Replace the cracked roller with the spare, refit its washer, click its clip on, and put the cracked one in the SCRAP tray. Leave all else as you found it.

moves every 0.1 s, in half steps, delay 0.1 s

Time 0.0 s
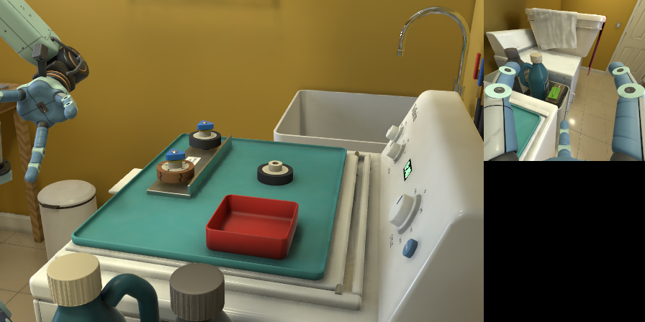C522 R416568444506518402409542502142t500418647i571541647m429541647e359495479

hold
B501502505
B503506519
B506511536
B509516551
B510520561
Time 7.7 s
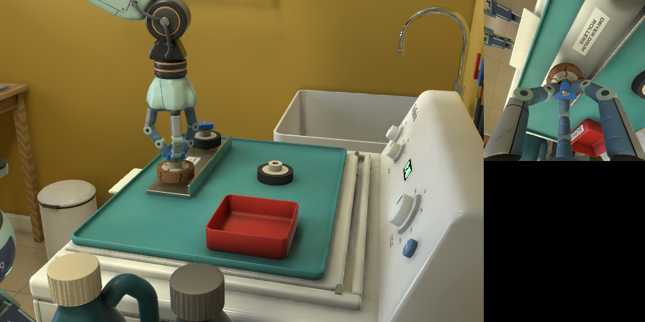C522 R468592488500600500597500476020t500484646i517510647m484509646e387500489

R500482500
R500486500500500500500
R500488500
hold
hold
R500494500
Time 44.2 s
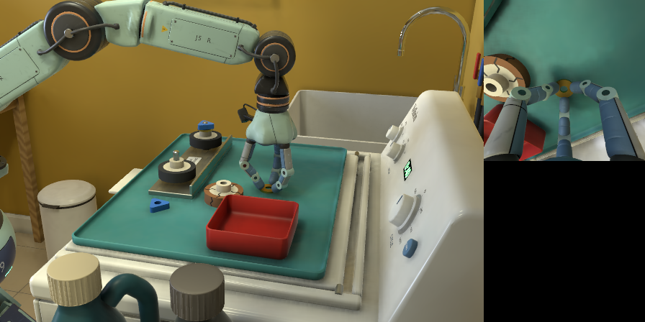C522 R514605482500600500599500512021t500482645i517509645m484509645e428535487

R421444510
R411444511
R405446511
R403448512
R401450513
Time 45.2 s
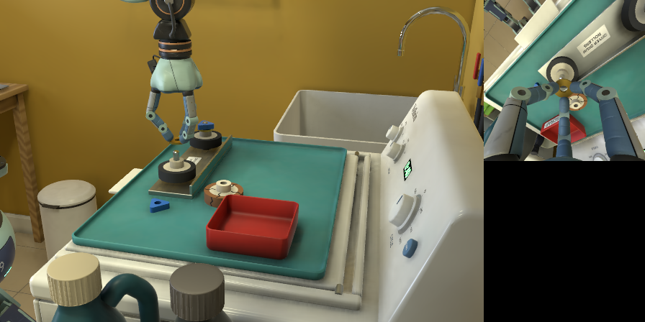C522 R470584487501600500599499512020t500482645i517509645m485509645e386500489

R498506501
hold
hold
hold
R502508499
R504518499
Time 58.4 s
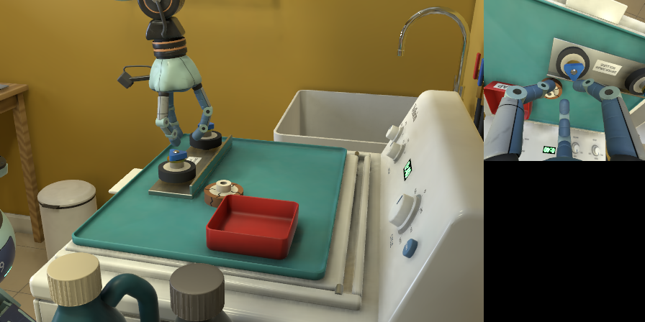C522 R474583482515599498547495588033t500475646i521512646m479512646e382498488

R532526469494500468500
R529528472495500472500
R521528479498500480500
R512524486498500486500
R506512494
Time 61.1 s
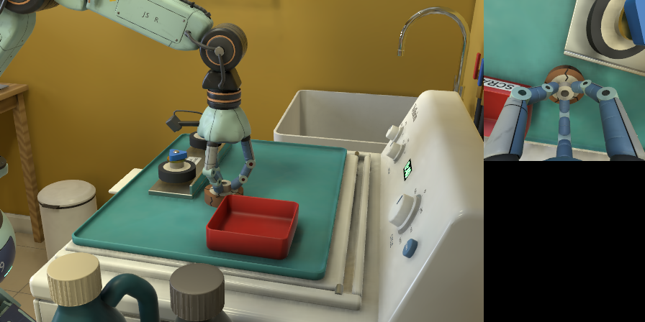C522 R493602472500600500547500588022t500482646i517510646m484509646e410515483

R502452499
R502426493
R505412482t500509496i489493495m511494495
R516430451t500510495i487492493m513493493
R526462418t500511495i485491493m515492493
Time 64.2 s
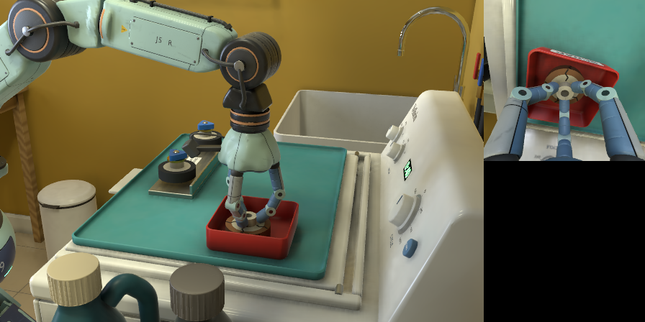C522 R504600438500600500547500588022t500482646i517510646m484509646e422532468

R498494501t500497500i502502500m497501500
R496474501499500498500t500495500i504502500m496502500
R492452502499500496500t500486500i512506500m489507500
R473434509494500487500t500488500i509505500m490506500
R450426516490500476500t500493500m493504500
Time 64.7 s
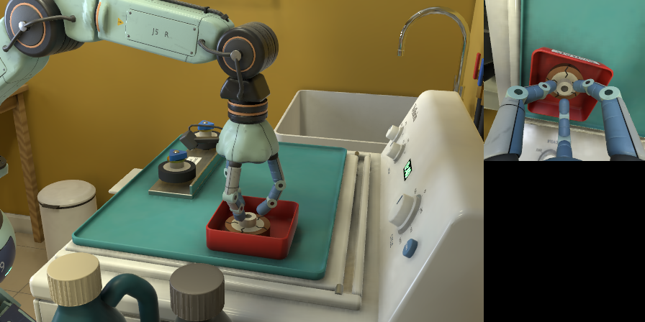C522 R503595438502600500547499588035t500474646i522513646m478512646e421529468

R433422521488500468500i502501500
R427432521488500468500
R431444520488500470500
R437452518489500472500
R452464513491502478500
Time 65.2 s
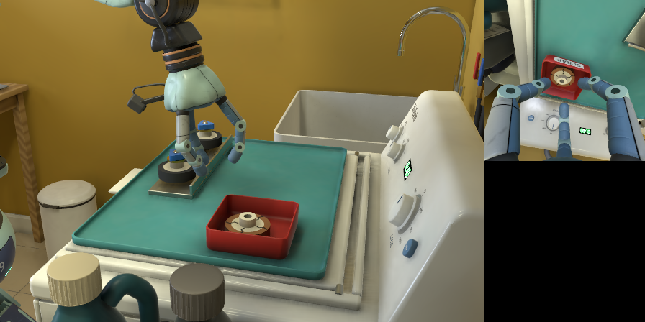C522 R488577443529595490547496588049t500467646i528516646m472516646e390502480

R467476508495502485500
R485490505498500494500
hold
hold
hold
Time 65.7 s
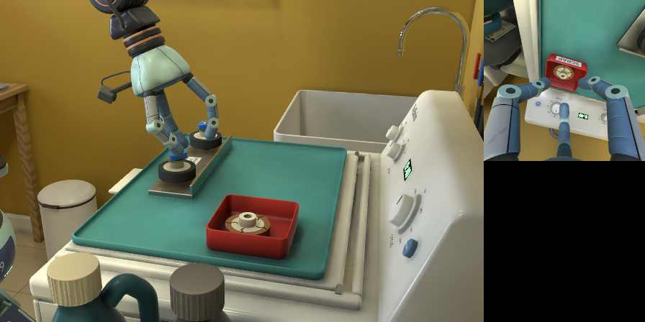C522 R480571445540590485547494588049t500467646i528516646m472516646e376496486

hold
hold
hold
hold
hold
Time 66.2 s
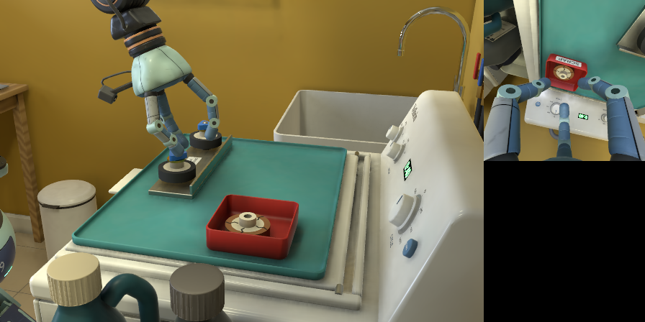C522 R480571445540590485547494588049t500467646i528516646m472516646e376496485

hold
hold
hold
hold
hold
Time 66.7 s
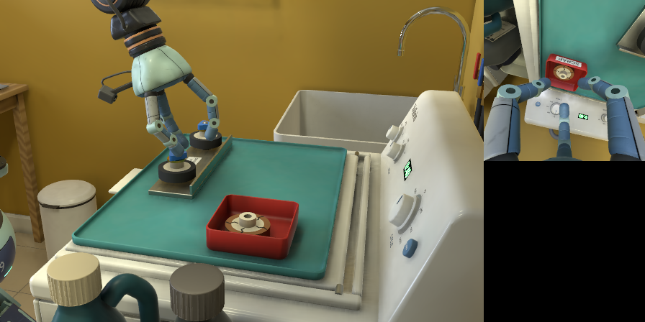C522 R480571445540591485547494588049t500467646i528516646m472516646e376496485

done
